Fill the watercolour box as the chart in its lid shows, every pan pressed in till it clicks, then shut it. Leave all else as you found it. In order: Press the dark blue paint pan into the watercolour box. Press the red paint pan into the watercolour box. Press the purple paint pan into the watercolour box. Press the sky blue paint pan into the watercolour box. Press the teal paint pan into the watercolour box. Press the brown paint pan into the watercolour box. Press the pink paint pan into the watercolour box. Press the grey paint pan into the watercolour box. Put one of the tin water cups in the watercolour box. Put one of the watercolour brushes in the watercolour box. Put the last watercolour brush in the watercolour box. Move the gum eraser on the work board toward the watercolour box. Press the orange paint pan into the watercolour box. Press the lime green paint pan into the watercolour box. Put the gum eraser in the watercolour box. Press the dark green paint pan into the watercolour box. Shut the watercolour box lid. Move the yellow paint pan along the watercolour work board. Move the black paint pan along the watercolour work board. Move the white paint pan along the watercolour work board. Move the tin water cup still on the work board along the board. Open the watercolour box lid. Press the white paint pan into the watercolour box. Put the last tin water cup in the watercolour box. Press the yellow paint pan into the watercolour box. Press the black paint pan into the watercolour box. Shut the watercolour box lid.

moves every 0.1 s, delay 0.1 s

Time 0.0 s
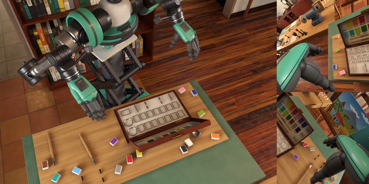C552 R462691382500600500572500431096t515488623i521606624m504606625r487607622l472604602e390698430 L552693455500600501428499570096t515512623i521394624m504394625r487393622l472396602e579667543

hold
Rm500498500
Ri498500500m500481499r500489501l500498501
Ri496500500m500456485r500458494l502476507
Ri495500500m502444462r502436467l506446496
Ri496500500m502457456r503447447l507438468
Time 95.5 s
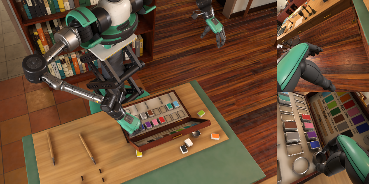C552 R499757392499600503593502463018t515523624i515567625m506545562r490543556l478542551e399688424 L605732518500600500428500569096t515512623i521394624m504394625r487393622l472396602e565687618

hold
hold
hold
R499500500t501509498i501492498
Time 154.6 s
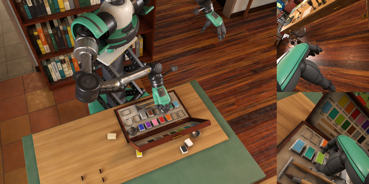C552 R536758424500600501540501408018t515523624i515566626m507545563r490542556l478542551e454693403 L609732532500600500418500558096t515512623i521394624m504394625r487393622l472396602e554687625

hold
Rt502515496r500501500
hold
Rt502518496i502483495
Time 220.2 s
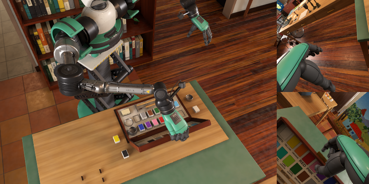C552 R544722370501600500565500424027t516518624i515576625m506543574r490540566l479539560e442671397 L588732522500600500419500558096t515512623i521394624m504394625r487393622l472396602e533687615

R498485505
hold
hold
R500500500
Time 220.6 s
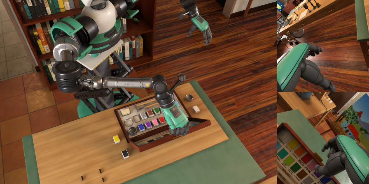C552 R543717371500600500565500424027t516518624i515576625m507543574r490540566l479539560e441670398 L588732522500600500419500558096t515512623i521394624m504394625r487393622l472396602e533686615

R501500502t500497500i500503500
R505499509500501500500t500494500i500506500
R510499517500503500500
R519499529500505500500
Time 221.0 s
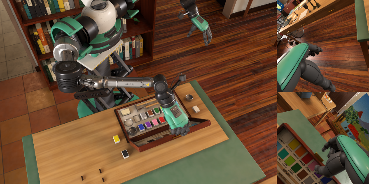C552 R545717373500600500564500423032t515514624i515579625m507543574r490540566l479539560e443669398 L587732522500600500419500558096t515512623i521394624m504394625r487393622l472396602e533686615

R526498539500506500500
R529498545500506500500t500499500e535490516
R529498545500507500500
R529498545500507500500
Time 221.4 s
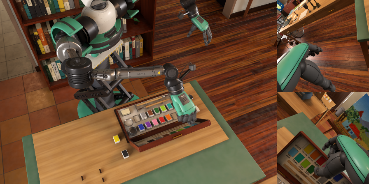C552 R555716390500600500557500418035t515512624i515581625m507543574r490540566l479539560e456666404 L588732522500600500419500558096t515512623i521394624m504394625r487393622l472396602e533686615

R529499545500507500500
R530498545500507500500e537495529
R529499545500507501500
R529503545500508501500
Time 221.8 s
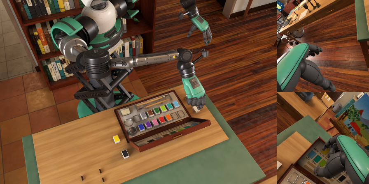C552 R567716408500600500548500412036t515512624i515581625m507543574r490540566l479539560e473665416 L588732522500600500419500558096t515512623i521394624m504394625r487393622l472396602e533686615

R527510543500508500500
R521525534
R514539523499502499500
R507549510e511519508
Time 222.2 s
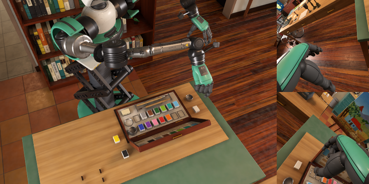C552 R577723425499600500540501408036t515512624i515581625m507543574r490540566l479539560e485671428 L588732522500600500419500558096t515512623i521394624m504394625r487393622l472396602e533686615

R503552503
R500552500
R499550500500501500500
R499540500
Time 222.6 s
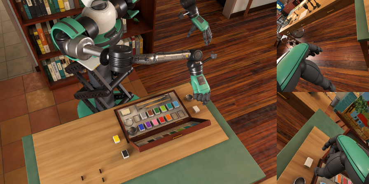C552 R579745426499600500539500408036t515512624i515581625m507543574r490540566l479539560e487681429 L588732522500600500419500558096t515512623i521394624m504394625r487393622l472396602e533687615

R500527500
R500513499
hold
hold
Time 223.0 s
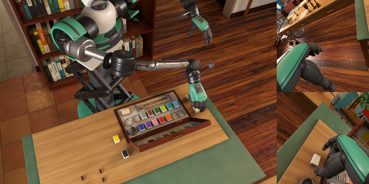C552 R579755426499600500539500408036t515512624i515581625m507543574r490540566l479539560e488685429 L588732522500600500419500558096t515512623i521394624m504394625r487393622l472396602e533687615

hold
hold
R499504501500499500500t500503500i500497500
R498509501501498500500t500505500i500495500e499500499
R498513500
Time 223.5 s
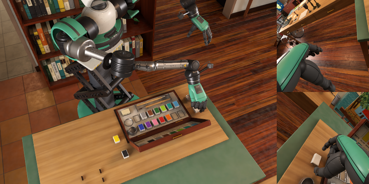C552 R578757427499600500540501408032t515514624i515579625m507543574r490540566l479539560e488685429 L588732522500600500419500558096t515512623i521394624m504394625r487393622l472396602e533687615

R499512500500499499500t500504500i500495500
R499510501t500504500i500496500
R500506500i500496500
Rt500504500i500496500
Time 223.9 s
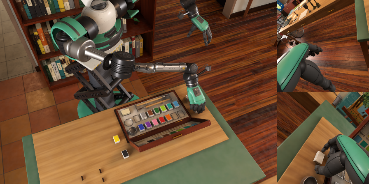C552 R578761427500600500541500409025t515518624i515574625m507543574r490540566l479539560e488687429 L588732522500600500419500558096t515512623i521394624m504394625r487393622l472396602e533686615

R500501500t500504500i500496500
Rt500504500
R500498500t499504500i499496500
R500492500t499504500
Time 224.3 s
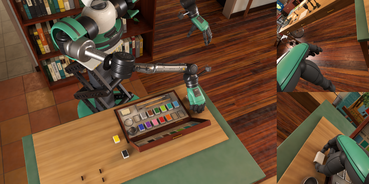C552 R578761426500600500541500409019t515522624i515570625m507543574r490540566l479539560e488687429 L588732522500600500419500558096t515512623i521394624m504394625r487393622l472396602e533686615

R499483500t500501500i500499500
R495471499t501505499i501496499m500500499r500500499l500500499
R489464496t501510498i502490498m500500497r500500497l500500497
R475471490t501514497i502486497e479475475
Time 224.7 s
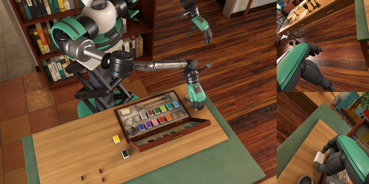C552 R576750426500600500541500409017t515524624i515569625m507543573r490540565l479539559e485681426 L588732522500600500419500558096t515512623i521394624m504394625r487393622l472396602e533686615

R462486485501501500500t501513497m500500497r500500497l501500497e471478468
R458504483t501515497i501486497m500500497r500500497l501501498
R462515485m500500497r500500497l501501498
R476521491m500500497r500500497l500500498
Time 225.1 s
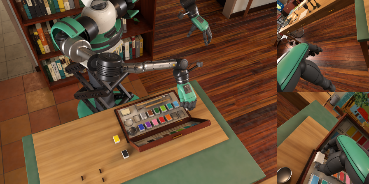C552 R560750420501600501540500408016t515525624i515568625m507543569r490540561l479540555e473676413 L587732522500600500419500558096t515512623i521394624m504394625r487393622l472396602e533687615

R490519497i502486496m500500497r500500497l500500498
R498512500
R499504500m500500497r500501497l500501498
hold
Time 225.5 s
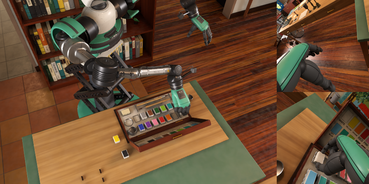C552 R558755419501600501540501408016t515525625i515568625m507543566r490540558l479540553e472678412 L588732522500600500419500558096t515512623i521394624m504394625r487393622l472396602e533687615

hold
Rm500501498r499501499l500501499
hold
R501501499499501501500
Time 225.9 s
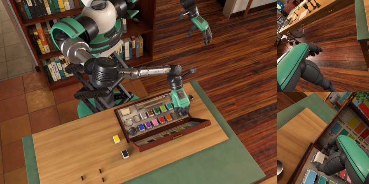C552 R558755419500600501540501408017t515525625i515568625m507544563r490541557l478542552e472678411 L588732522500600500419500558096t515512623i521394624m504394625r487393622l472396602e533687615

R502503498498501503500m500501499r500502499l500500499
R502504498498500503500
R501504499
R500504499
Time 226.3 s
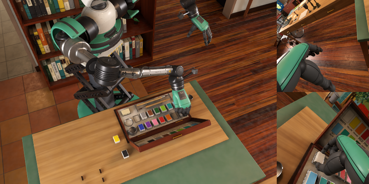C552 R558757418497600499539500408017t515525625i515568625m507545562r490543556l478542551e474679413 L588732522500600500419500558096t515512623i521394624m504394625r487393622l472396602e533687615

R500504500
R500503500
hold
hold
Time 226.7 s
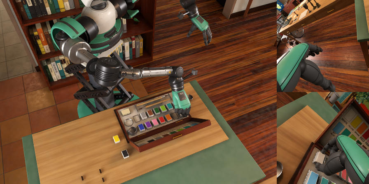C552 R558758418497600499539500408017t515524625i515568625m507545562r490543556l478542551e474680413 L587732522500600500419500558096t515512623i521394624m504394625r487393622l472396602e533687615

R500501500t502521494i503482495
R500502500t502522493i503481494
R500504500i503480494
R500506500
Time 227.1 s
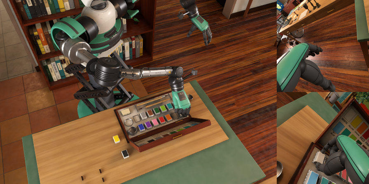C552 R558758418498600499539500408017t515525624i516568625m507545562r490543556l478542551e474680413 L587732522500600500419500558096t515512623i521394624m504394625r487393622l472396602e533687615

R500508500
R500510500e504501503
R500512500e504502503
R500514499
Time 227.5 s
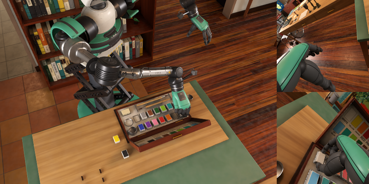C552 R558759418498600498539499408017t514525624i515567625m507545562r490543556l478542551e475680414 L587732522500600500419500558096t515512623i521394624m504394625r487393622l472396602e533687615

R500515499
R501501499500500500500
R501501499500500501500
R501502499
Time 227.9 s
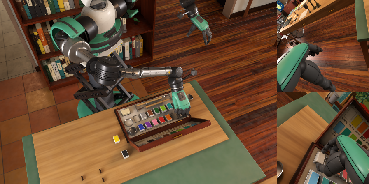C552 R558759418498600498539499408017t514524624i515567625m507545562r490543556l478542551e474680413 L587732522500600500419500558096t515512623i521394624m504394625r487393622l472396602e533687615

hold
hold
hold
R500501500t502519495i502484495
R500499500t501508499i501493499
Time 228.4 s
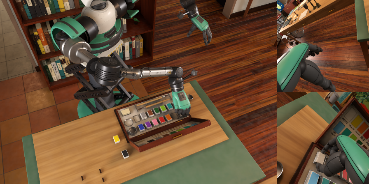C552 R558759418498600498539499408017t514524624i515567625m507545562r490543556l478542551e474680413 L587732522500600500419500558096t515512623i521394624m504394625r487393622l472396602e533687615

Rt500499500i500501500
R500497500t500499500
R500490500t500499500i500502500
R501481502t500498500i500502500
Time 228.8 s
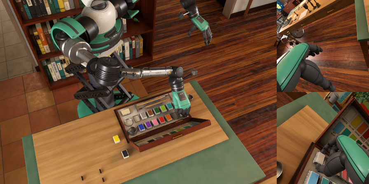C552 R558757418497600498539499408020t514522624i515569625m507545562r490543556l478542551e474679413 L588732522500600500419500558096t515512623i521394624m504394625r487393622l472396602e533687615

R505474510501500500500t500496500i500505500m500500501
R510472521t501491500i500511500m500499505r500499502l500499501e510487512
R517480533t501490500i500512500m500499506r500498506l501498505
R522492542501500499500m500500506r500498504l501498504
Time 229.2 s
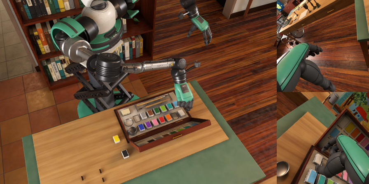C552 R562747426498600499539500408032t515514624i515579625m507544566r490542558l478541552e477674417 L587732522500600500419500558096t515512623i521394624m504394625r487393622l472396602e533687615

R523506544m499500506r500499507l501498504
R521513540501500499500t500499500m499500505r500499505l500499505e524511530
R514517527m500499504
R506517512r500500502
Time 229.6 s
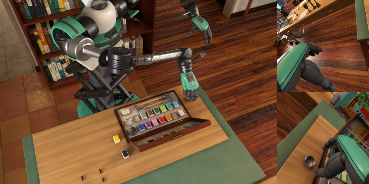C552 R571751442498600500539501408038t515511624i515582625m506544573r490540565l478538558e487679429 L588732522500600500419500558096t515512623i521394624m504394625r487393622l472396602e533686615

R501512503500500499500r500500501
R500504500m500500501
hold
hold
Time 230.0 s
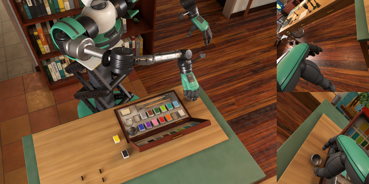C552 R571754443499600500539501408037t515511624i515582625m506543574r490540566l478539559e488681430 L588732522500600500419500558096t515512623i521394624m504394625r487393622l472396602e533686615

R500504501t500503500i500497500
R500509502t500505500i500495500
R500513502500500499500t500505500
R500513501t500504500i500495500
R499510500t500504500i500495500
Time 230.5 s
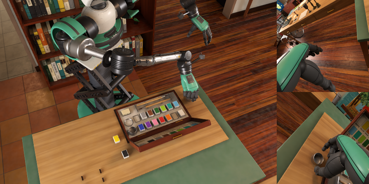C552 R571758443500600500539500408031t515515624i515578625m506544574r490540566l478539559e488683430 L588732522500600500419500558096t515512623i521394624m504394625r487393622l472396602e533686615

R499507500
Rt500504500i500496500
Rt500504500i500496500
Rt500504500i500496500
